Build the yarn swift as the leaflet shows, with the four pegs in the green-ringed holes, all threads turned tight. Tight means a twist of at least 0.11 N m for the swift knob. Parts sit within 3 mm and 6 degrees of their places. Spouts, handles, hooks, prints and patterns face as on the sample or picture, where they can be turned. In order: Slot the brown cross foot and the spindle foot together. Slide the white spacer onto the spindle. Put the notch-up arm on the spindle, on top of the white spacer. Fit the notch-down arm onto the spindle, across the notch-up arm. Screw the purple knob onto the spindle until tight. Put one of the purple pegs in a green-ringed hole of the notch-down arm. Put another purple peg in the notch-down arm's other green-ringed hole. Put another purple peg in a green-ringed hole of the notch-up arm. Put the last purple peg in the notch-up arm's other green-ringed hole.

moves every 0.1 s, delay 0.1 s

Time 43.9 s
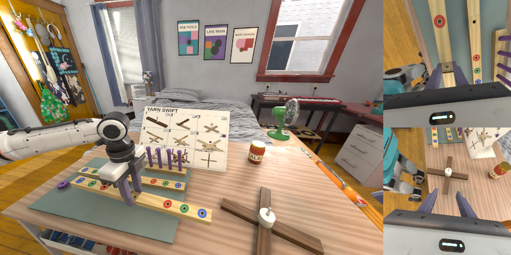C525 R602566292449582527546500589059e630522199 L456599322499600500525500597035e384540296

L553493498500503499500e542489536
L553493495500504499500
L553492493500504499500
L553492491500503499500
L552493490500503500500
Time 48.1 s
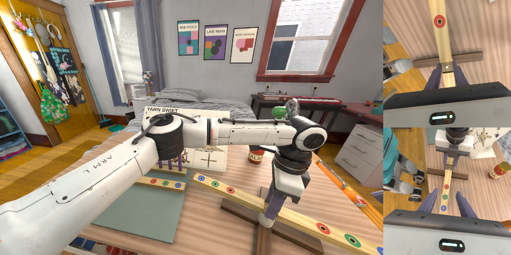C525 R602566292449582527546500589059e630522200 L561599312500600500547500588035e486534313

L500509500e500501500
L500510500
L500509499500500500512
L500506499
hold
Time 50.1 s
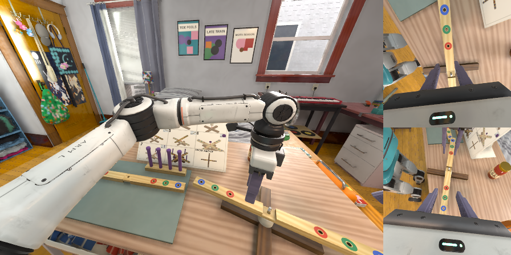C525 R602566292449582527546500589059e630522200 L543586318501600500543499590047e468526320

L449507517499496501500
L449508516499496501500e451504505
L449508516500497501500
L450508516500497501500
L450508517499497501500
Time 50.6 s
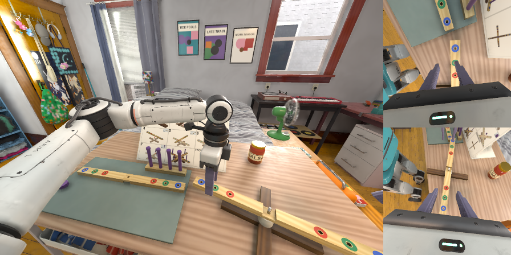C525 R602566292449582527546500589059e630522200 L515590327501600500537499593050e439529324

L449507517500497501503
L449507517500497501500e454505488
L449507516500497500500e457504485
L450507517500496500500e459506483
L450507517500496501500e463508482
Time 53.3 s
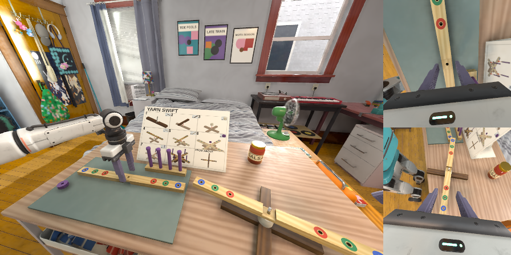C525 R602566292449582527546500589059e630522200 L430609355500600500519500598053e384542296

L500505500
hold
hold
L500500500500500500471
hold
hold
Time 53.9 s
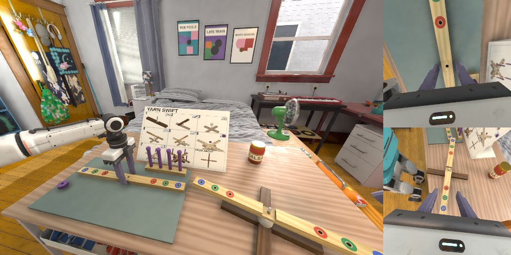C525 R602566292449582527546500589059e630522200 L430612355500600500519500598053e384542296

hold
hold
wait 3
L500495500
L500488500
L501477500
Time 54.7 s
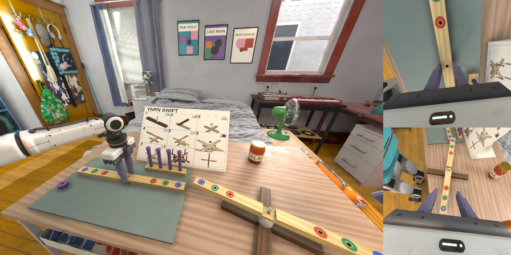C525 R602566292449582527546500589059e630522199 L430610355500600500519500598035e384542296

L502467499
L509459496500498500500e504490504
L519458492500494500500e508487508
L532466487500491500500
L541478482499488500500
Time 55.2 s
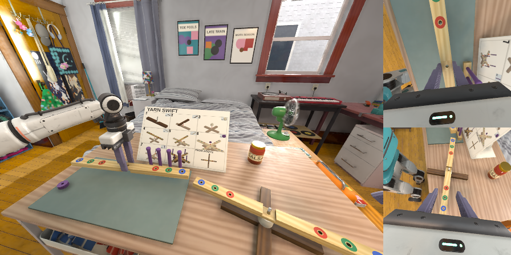C525 R602567292449582527546500589059e630521200 L436591352500600500512500599035e385538298

L546489479499486500500
L548496478500486500500
L549499478500486500500
L549500478499486499500e525492519
L548501478499486499500e526491518
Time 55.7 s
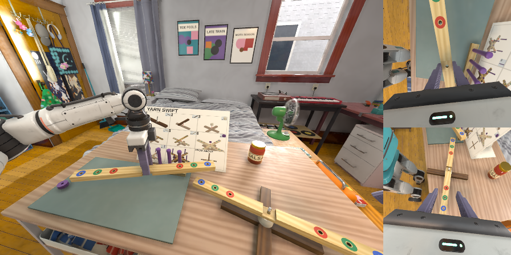C525 R602566292449582527546500589059e630522200 L462587341499600500485499599035e395535307

L548501478500486499500e529492518
L549501479500485500500e535492519
L549500480500485500500e538492518
L549500481500486499500e541493516
L550500482500486499500e543494514
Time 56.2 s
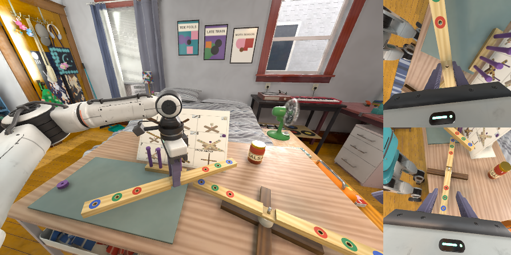C525 R602566292449582527546500589059e630522200 L489588329499600500458499591035e413530318

L551500484500485499500e546492511
L551500485500485499500e548493508
L551500487500486500500e549495505
L552501490500486499500e550495501
L552501492500486499500e551495497
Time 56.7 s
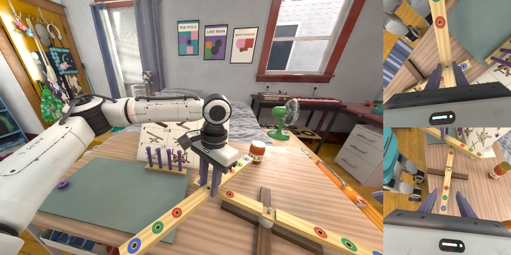C525 R602566292449582527546500589059e630522200 L517588321499600500434499575035e440526323

L552500494500486499500
L550500496501486499500
L547500498501487499500
L540500500500490499500
L531500501500492499500
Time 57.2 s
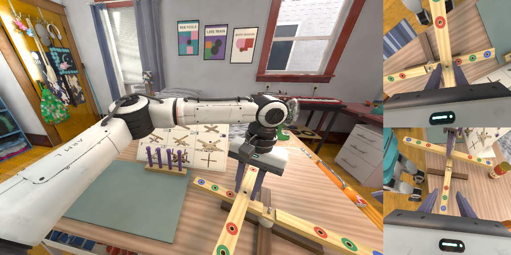C525 R602566292449582527546500589059e630522200 L545588319499600500417500555035e468525320

L523500501501494499500
L517500501501496500500
L511499501500497500500
L506499501
hold
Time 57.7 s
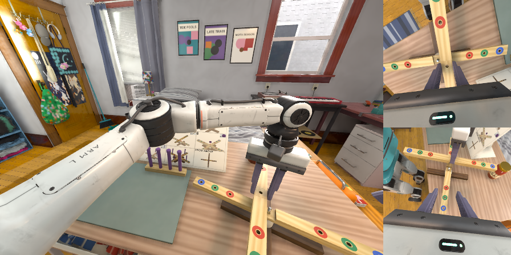C525 R602566292449582527546500589059e630522200 L555589319500600500412500547035e480526315

hold
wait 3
L503500497
L506501493e505497496
L510503488
L512504486
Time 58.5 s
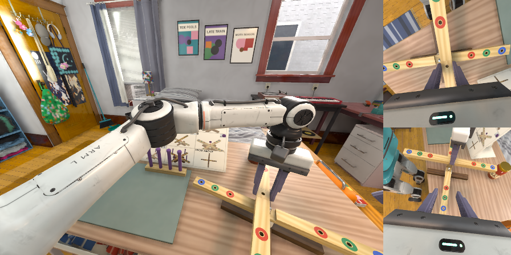C525 R602566292449582527546500589059e630522199 L557589317500600500412500547035e482526314

L510507489
L506509492
L503510496
L501510499
L500509500
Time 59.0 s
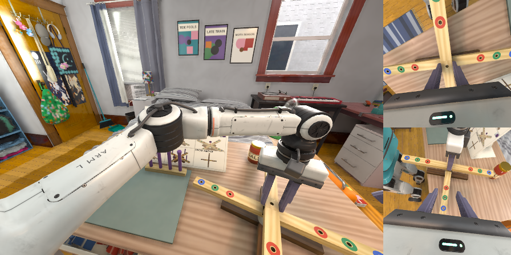C525 R602566292449582527546500589059e630522200 L561593312500600500412500547035e486528312

L499509500
L499508500
L500510501
L501510501
hold
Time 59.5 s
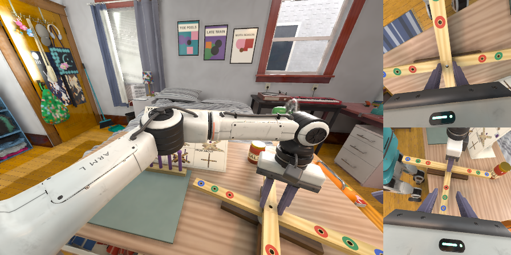C525 R602566292449582527546500589059e630522200 L561596313499600500412500547035e487530312

L500508500
hold
hold
L501503500502499498500
L501499501503499497500
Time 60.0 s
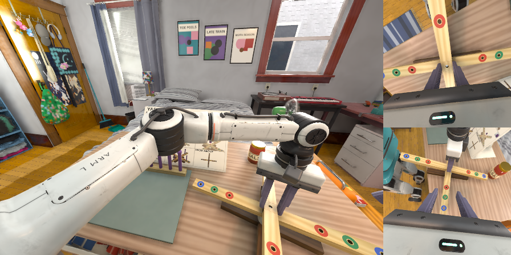C525 R602566292449582527546500589059e630522200 L561597313499600500412500547035e487530312

L501497500506500496500
L500497500508500496500
L500497500505500497500e494491502
hold
hold
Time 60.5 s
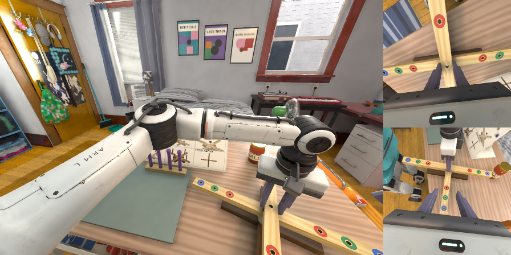C525 R602566292449582527546500589059e630522200 L561596312505599510412500547035e483527313

hold
hold
hold
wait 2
L499499500501500500500
L499499500501499500500
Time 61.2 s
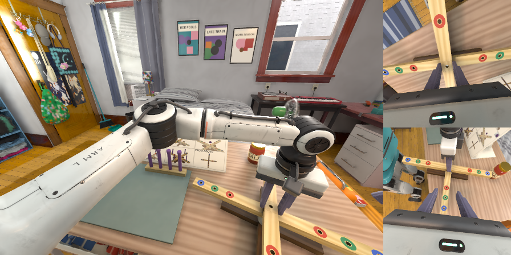C525 R602567292449582527546500589059e630522199 L561596312505599510412500547035e483527313

L500501500501499500500
L500503500
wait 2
L500501499
L500500499
L500501499
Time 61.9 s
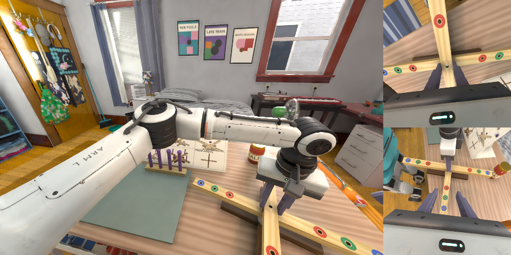C525 R602567292449582527546500589059e630522200 L561596312505599511411499546035e483527313

L500502499
hold
hold
hold
L500501500
L500503500
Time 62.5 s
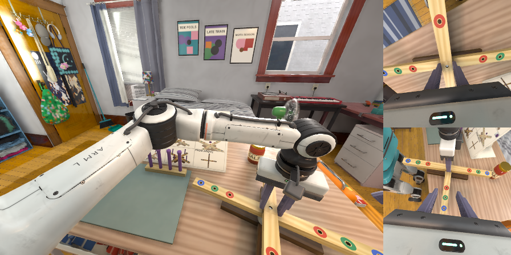C525 R602567292449582527546500589059e630522199 L561597312505599511411500546035e483527313

L500504500
L500504500
hold
hold
hold
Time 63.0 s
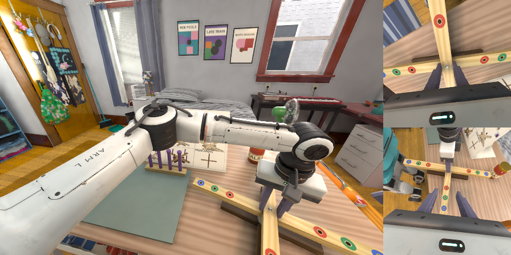C525 R602567292449582527546500589059e630522199 L561599312505599511411500546035e483528313

L500500500500500500512
hold
hold
hold
hold
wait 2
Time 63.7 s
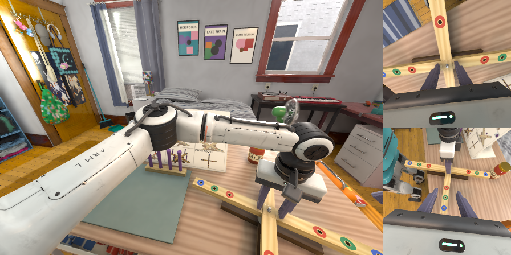C525 R602567292449582527546500589059e630522200 L561599312505599511411500546047e483528314

hold
R498504501 L500495500
R495509503 L498490500
R490517505 L491484501
R486525507 L482482503
